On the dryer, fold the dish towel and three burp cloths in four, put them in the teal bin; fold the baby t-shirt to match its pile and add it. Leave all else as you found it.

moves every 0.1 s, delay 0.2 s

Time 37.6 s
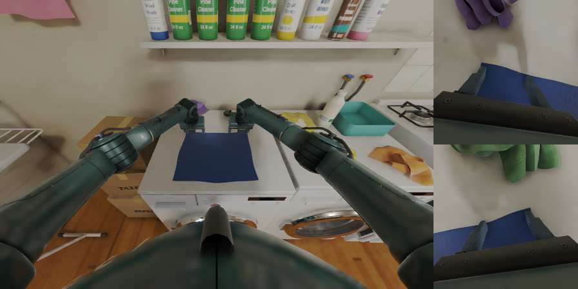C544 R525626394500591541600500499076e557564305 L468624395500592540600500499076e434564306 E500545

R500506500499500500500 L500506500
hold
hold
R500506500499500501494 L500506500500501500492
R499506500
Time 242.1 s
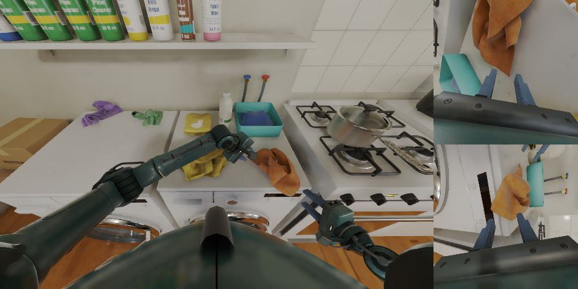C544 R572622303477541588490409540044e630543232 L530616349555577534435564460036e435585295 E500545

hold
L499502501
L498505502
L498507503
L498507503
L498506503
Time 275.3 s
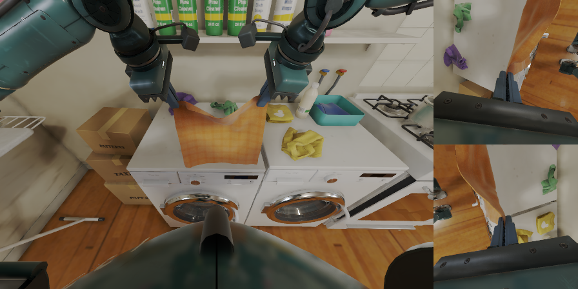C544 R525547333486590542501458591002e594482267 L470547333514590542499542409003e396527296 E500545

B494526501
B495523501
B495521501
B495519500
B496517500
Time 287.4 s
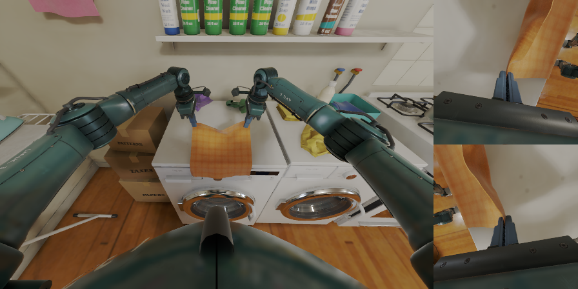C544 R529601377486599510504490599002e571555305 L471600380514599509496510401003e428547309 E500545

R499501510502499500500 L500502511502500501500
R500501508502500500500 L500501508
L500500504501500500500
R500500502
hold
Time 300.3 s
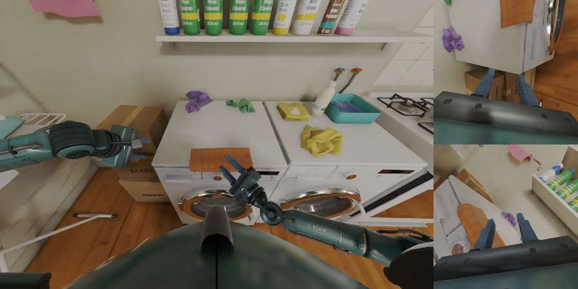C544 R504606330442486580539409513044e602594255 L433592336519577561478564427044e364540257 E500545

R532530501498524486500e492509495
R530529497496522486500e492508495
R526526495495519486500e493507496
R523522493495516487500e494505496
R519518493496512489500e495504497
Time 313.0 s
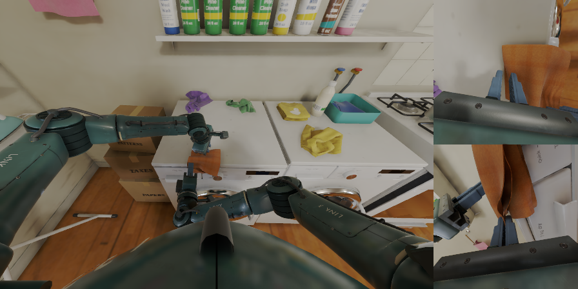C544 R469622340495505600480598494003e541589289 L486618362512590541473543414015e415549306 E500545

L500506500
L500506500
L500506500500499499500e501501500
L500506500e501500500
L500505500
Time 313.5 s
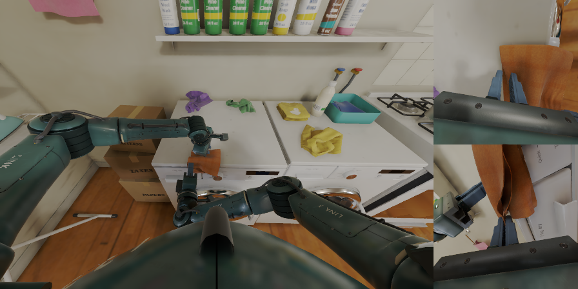C544 R469622340495505600480598494003e541589289 L486621362512591541473543414015e416551306 E500545

L500506499
L500506500
L500500500
hold
hold
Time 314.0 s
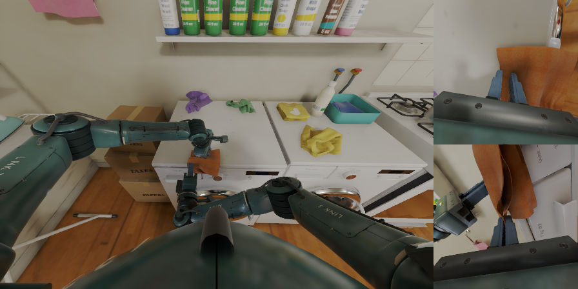C544 R469623340495505600480598494003e541589289 L487623362513590541474543413015e416552306 E500545

hold
hold
hold
hold
hold
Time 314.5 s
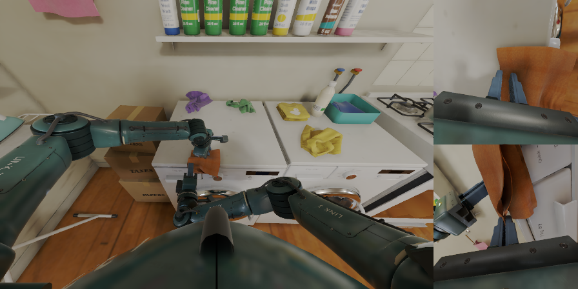C544 R469623340495505600480598494003e541589289 L486623361512590541474543413015e416552306 E500545

R500502500 L500501502
R500503499 L500501505
R500502500 L500501507
R501501502 L500501507
R501501504 L501501508
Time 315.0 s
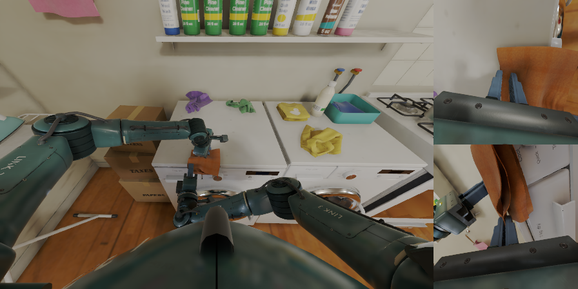C544 R469623340495505600480598494003e541589289 L486623363512590541474543413015e416552306 E500545

L501501508
R500500503 L501501508
R500500503 L500501508
R500500504 L500501509
L500501508
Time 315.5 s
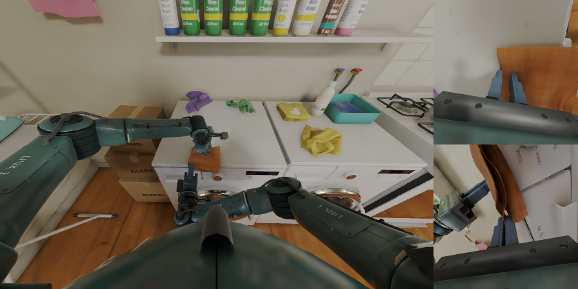C544 R469624341495505600480598494003e541589289 L487623367512590541474543413015e418552307 E500545

R499500502 L501501505
hold
hold
R500501500
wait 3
R500502500
hold
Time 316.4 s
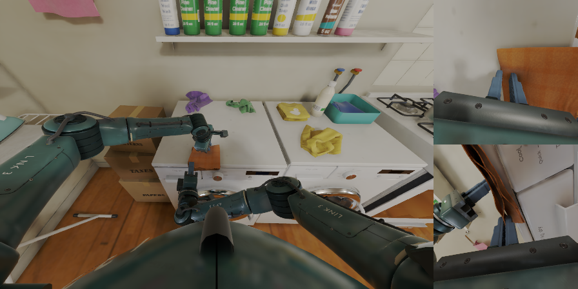C544 R469624342495505600480598494003e540589289 L487623369512590541474543413015e420553307 E500545

hold
R500501501500500500500
hold
R500500501500500500510
R500498500500500500506
R500496500500500500510
R500496500 L500501500499500500500
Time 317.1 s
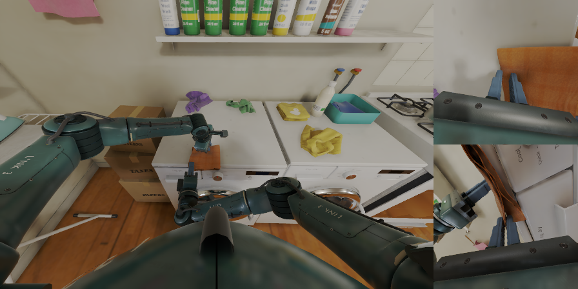C544 R469624342495504600480598495009e540589289 L487623369512590541474543413015e420553307 E500545

R500497497500500500510
R500499492
R500500488
R499500487
R499500487500500500503
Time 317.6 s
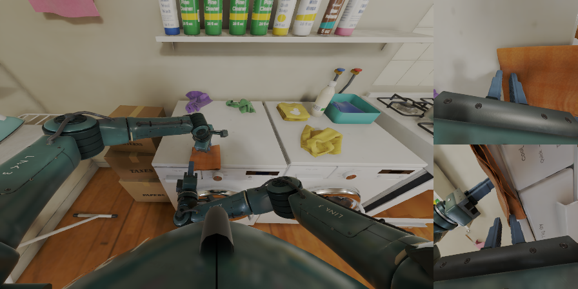C544 R469622340495504600480598495017e541589289 L487623369512591540474542413015e420553307 E500545

R500501488
R500501490
hold
hold
hold
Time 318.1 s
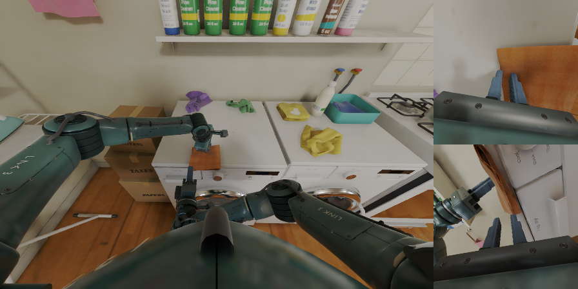C544 R469622334495504600480598495020e541591288 L487623369512591540474542413015e420553307 E500545

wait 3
R499499500
hold
R500500500
hold
R501501500500500501500 L499500500
R501501500500501507500 L498497500
R502501499499501514503 L497494500
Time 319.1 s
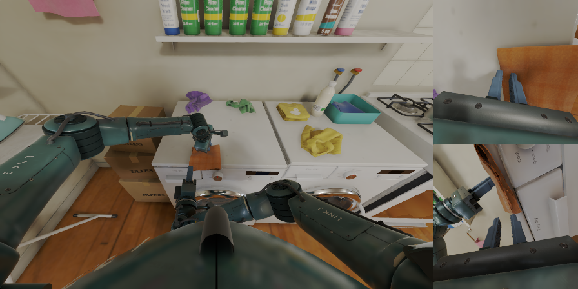C544 R469622334495504600480598495020e541591288 L487623369512591540474542413015e420553307 E500545

R503501499499502518500 L497492499
R503501499500502519500 L496491499
R503501499500502518500 L496491499
R503501499499502518500 L496492499
R503501498499502518500 L497493498
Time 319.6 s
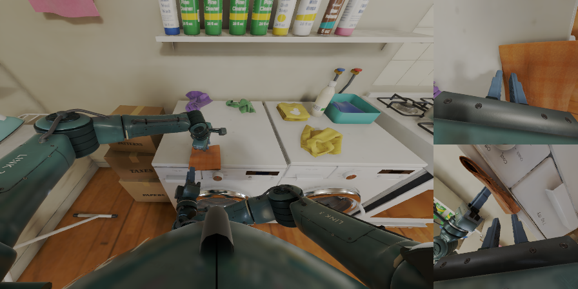C544 R470623333496504600454589495023e542593286 L485620368512591540474542413015e418551307 E500545

R503501498500502518503 L496492498
R503501499500502518500 L496491499
R503502499499502518500 L496492499501500500503
R503501498499502518500 L496492498
R503501498500502518500 L496492498
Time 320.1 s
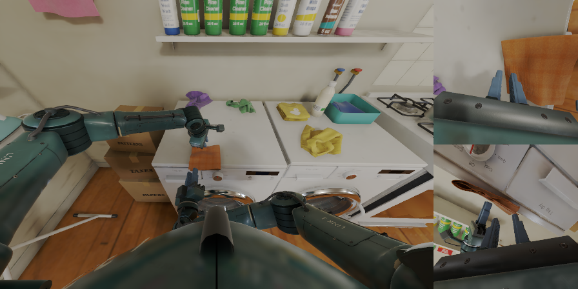C544 R471623332498504600427569496026e544596282 L483616368512591540474542413015e415549306 E500545

R503501498500502518500 L496492499
R503502499499502518504e501503497 L496493499
R503501499499502518500 L496492499
R503501499500502517500 L497492498
R503502498500502517500 L496492498e497492500
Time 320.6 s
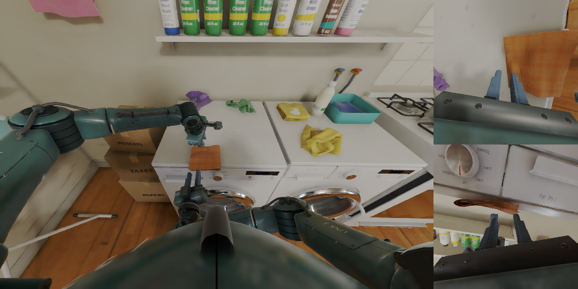C544 R473624332501505600409541499030e545599279 L481611367512590541474543413018e412547306 E500545

R503502498499502518500 L496492499
R502501498499502518500 L496492499
R503501499500502518504 L497492498
R503502499500502518500 L496493498
R503501499500502518500 L495492498500500500504
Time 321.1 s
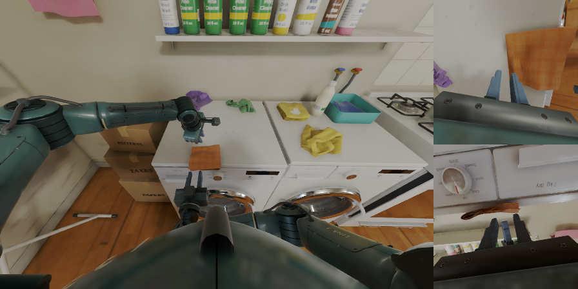C544 R474624331502506600400509502030e546601277 L479607366512590541474543413018e410543305 E500545

R503501499500502518500 L491492496501500500500
R503501500500502518500 L486492493
R503501501500502518500e502500497 L483492492502500499500
R503501500500501518500 L483491492502501499503
R503502500500501518503 L483492492502501499500
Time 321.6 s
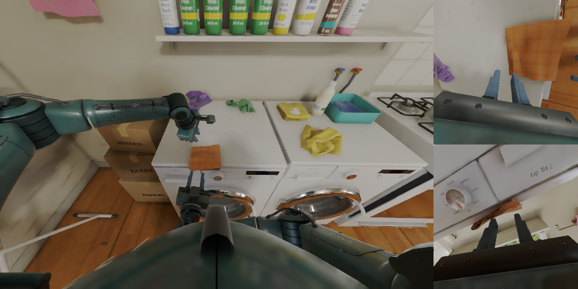C544 R476625331504507600403476505034e548604273 L474602364513590542474544414022e405541303 E500545

R503502500500501518500 L484492491502500500500
R503501501501502517500 L484492492502500500500
R503501501501502517500 L484491492502500499504
R503501500500502518500 L483491492502500499500
R503501500500501518500 L483492492
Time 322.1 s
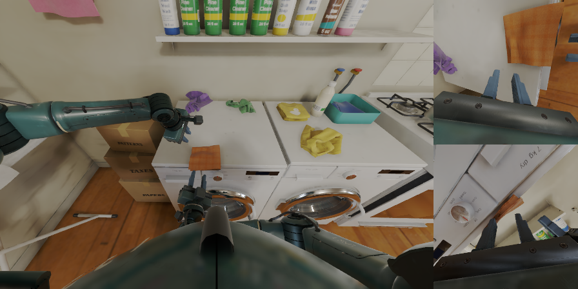C544 R478626331504507600416446507037e549605271 L465598359514588546474548416029e395539297 E500545

R503501500500501518503 L484492492502500500500
R503501501500502518500 L484492491502500499504
R503501501500502518500 L483491491502500499500
R503501500501501518500 L483491492502500500500
R503501500501501518500e503501498 L484492492502500500500
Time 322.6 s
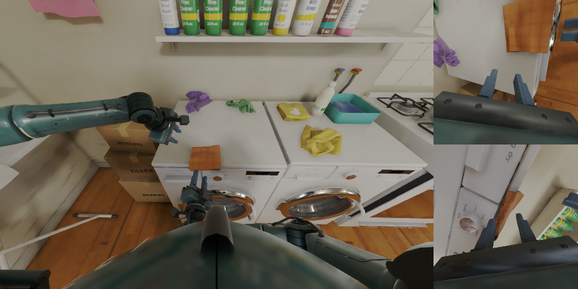C544 R479627331504508600439421509040e551607268 L456594355515586549475551418033e385538290 E500545

R503501500500501517500 L484492492502500499503
R503501501500502517500 L483492492502500499500
R503502501500502518503 L483492492
R503501501501501518500 L483492492502500500500
R503501500500501518500 L483492492502500499504
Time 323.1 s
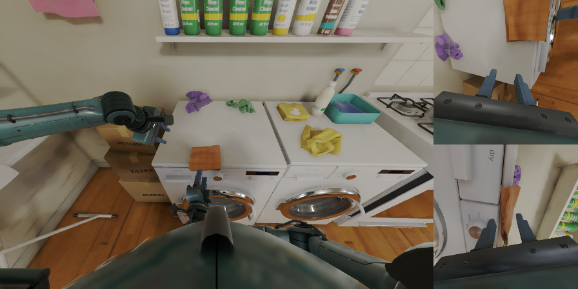C544 R481627331504508600468406509040e552608266 L447589351516584552475555420036e377537281 E500545

R503501500500502518500 L483491491502500499500
R503501500500502517500 L485492492
R502501501500501510500 L491495496501500500500
L497498499
hold
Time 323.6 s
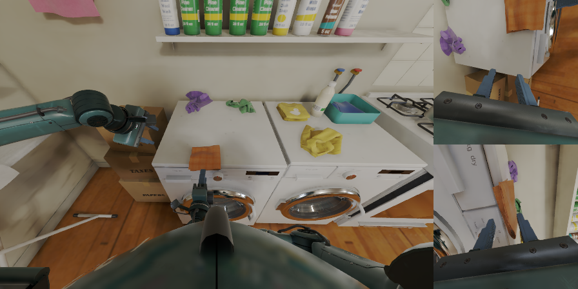C544 R482628331504509600499400509043e553609263 L439585346517582555476557422040e371537271 E500545

hold
R500499512501500500500
R500498523502500500500e497494514
R500498523 L500501500
R500499515
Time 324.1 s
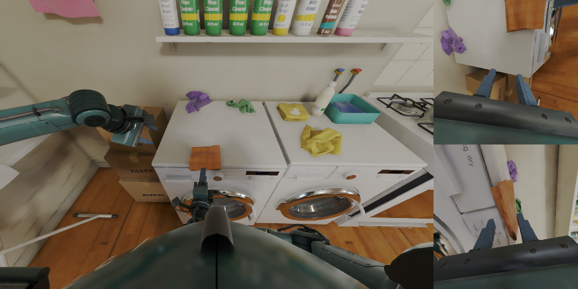C544 R482628335504508600500400508043e553609264 L438585346517582555476558422040e370537270 E500545

R500499511
R500500510500500500487
R500499507
R500497502500500500481
R500496499
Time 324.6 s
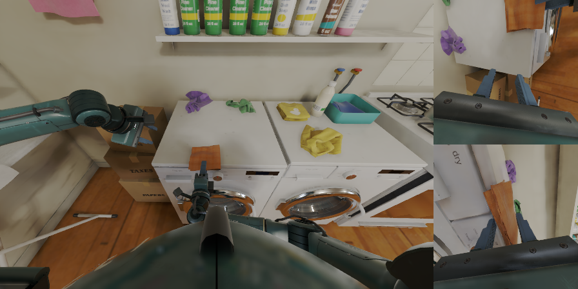C544 R483627342504507600500400507036e552607268 L438585346517582555476558422040e370537270 E500545

R500497499500500500493
R500500501
R500502502500500500484
R500502502
R500501501
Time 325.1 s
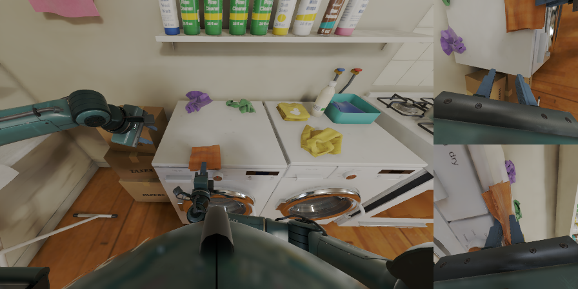C544 R483626342504507600500400507011e552607269 L438585346517582555476558422040e370537270 E500545

R500502501
hold
hold
R500496501499500500500
R501488500498500500500
R502480501497500500500
